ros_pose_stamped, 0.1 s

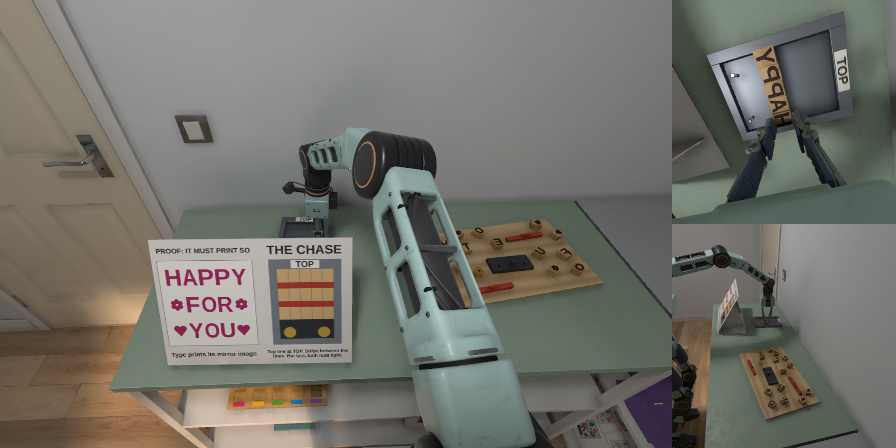R 661 162 852, -1 1 -100, 100 -6 -1, 29. Base. Camera 1 132 1568, 71 -2 -71, -3 -100 0
pose: {position: {x: 0.6610, y: 0.1620, z: 0.8515}, orientation: {x: -0.728, y: -0.686, z: -0.002, w: 0.007}}
gripper: {position: 0.0289}
base: {forward: 0.0000, left: 0.0000, turn_left: 0.000}

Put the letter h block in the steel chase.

pose: {position: {x: 0.6610, y: 0.1630, z: 0.8455}, orientation: {x: -0.728, y: -0.686, z: -0.003, w: 0.008}}
gripper: {position: 0.0231}
base: {forward: 0.0000, left: -0.0002, turn_left: 0.000}
